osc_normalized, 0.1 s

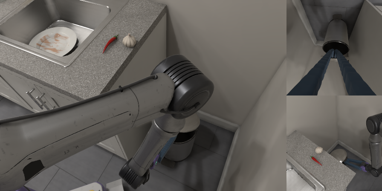R 332 -592 443, 51 -56 -66, 74 67 1, 0. Camera -111 -397 1525, 56 -10 -82, -29 -95 -8

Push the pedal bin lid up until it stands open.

[0.066, -0.050, 0.103, 0.026, 0.022, -0.036, 1.00]
